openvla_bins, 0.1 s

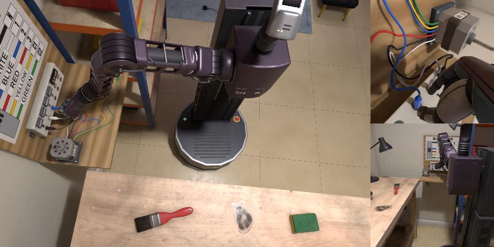R -470 -63 954, -89 -14 44, -19 98 -8, 11, tips 13 23 104, 13 57 105, 5 36 62, -8 34 55, -18 33 49. Base. Camera 998, 6 -32 -94

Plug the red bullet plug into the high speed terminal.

134 122 128 124 132 147 33 128 128 128 128 128 128 128 128 128 128 128 128 128 128 128 128 128 128
